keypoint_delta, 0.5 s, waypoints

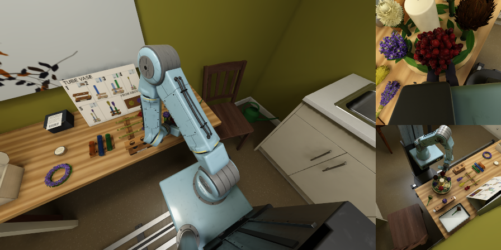R -85 609 447, 39 53 75, 89 0 -46, 10. Base. Camera 696, 0 81 59, 100 0 0

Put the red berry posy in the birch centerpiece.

R500513500509501495491501505 B500500500
